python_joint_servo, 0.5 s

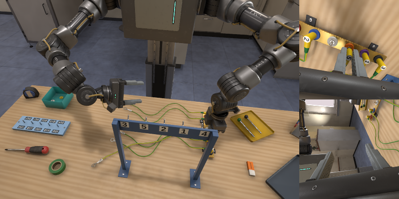R joints 66 27 -74 82 -58 49 105, 464 -15 246, -50 84 -23, 36 -5 -93, 70. L joints 89 40 -124 104 -56 -8 -106, 467 317 56, 0 0 -100, 97 23 0, 13. Torso joints 860. Camera 987 129 736, -70 -13 -70, -19 98 0
right.servo_j([1.151, 0.464, -1.289, 1.430, -1.017, 0.849, 1.835])
right.gripper.move(0.070)
left.servo_j([1.557, 0.705, -2.168, 1.813, -0.980, -0.145, -1.844])
left.gripper.move(0.013)
torso.move(0.860)

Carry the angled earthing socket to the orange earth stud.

right.servo_j([1.152, 0.462, -1.290, 1.427, -1.017, 0.851, 1.835])
left.servo_j([1.547, 0.702, -2.169, 1.805, -0.974, -0.151, -1.849])
left.gripper.move(0.000)
